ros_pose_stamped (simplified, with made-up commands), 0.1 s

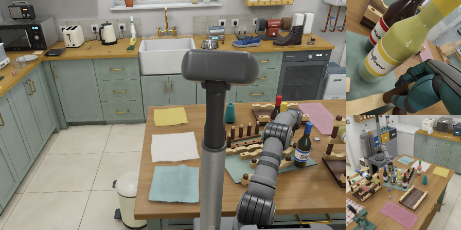R 607 -318 78, 1 -1 -100, 83 -56 2, 12, tips 13 27 104, 20 51 105, 5 52 105. Base. Camera -539 232 908, 86 2 -51, 0 -100 -4
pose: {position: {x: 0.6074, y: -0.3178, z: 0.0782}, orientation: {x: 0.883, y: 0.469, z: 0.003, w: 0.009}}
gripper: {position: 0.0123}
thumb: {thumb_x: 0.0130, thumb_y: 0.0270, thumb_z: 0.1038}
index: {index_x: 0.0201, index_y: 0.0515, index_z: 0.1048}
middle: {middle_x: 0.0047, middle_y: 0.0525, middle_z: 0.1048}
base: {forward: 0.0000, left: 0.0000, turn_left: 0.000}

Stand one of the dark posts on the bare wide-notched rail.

pose: {position: {x: 0.6063, y: -0.3170, z: 0.0643}, orientation: {x: 0.883, y: 0.469, z: 0.004, w: 0.008}}
gripper: {position: 0.0004}
thumb: {thumb_x: 0.0159, thumb_y: 0.0540, thumb_z: 0.0916}
index: {index_x: 0.0178, index_y: 0.0392, index_z: 0.1002}
middle: {middle_x: 0.0044, middle_y: 0.0380, middle_z: 0.0984}
